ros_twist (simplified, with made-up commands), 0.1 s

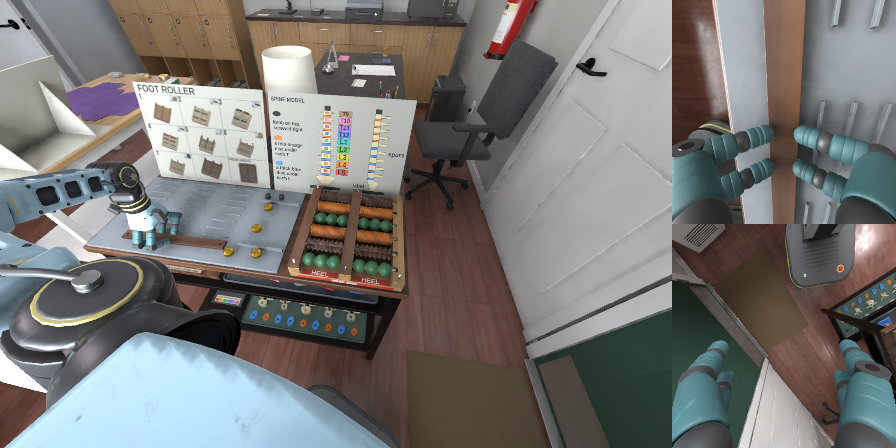R 316 -301 264, 0 0 -100, 16 99 0, 112, tips 19 -66 131, 19 66 131, -19 66 131, -19 -66 131. L 200 675 8, 0 0 -100, 90 43 0, 17, tips 19 16 109, 19 -17 110, -19 -17 109, -19 16 110. Base. Head 33 49. Camera 117 44 550, 55 36 -75, 55 -84 0

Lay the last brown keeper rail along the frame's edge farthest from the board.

right_twist: {linear: {x: 0.000, y: 0.000, z: 0.000}, angular: {x: 0.00, y: 0.00, z: 0.00}}
right_gripper: {position: 0.112}
right_thumb: {thumb_x: 0.000, thumb_y: 0.000, thumb_z: 0.000}
right_index: {index_x: 0.000, index_y: 0.000, index_z: 0.000}
right_middle: {middle_x: 0.000, middle_y: 0.000, middle_z: 0.000}
right_ring: {ring_x: 0.000, ring_y: 0.000, ring_z: 0.000}
left_twist: {linear: {x: 0.000, y: 0.000, z: 0.020}, angular: {x: 0.00, y: 0.00, z: 0.00}}
left_gripper: {position: 0.002}
left_thumb: {thumb_x: 0.000, thumb_y: 0.000, thumb_z: 0.000}
left_index: {index_x: 0.000, index_y: 0.000, index_z: 0.000}
left_middle: {middle_x: 0.000, middle_y: 0.000, middle_z: 0.000}
left_ring: {ring_x: 0.000, ring_y: 0.000, ring_z: 0.000}
cmd_vel: {linear: {x: 0.000, y: 0.000}, angular: {z: 0.00}}
head: {pan: 0.00, tilt: 0.00}
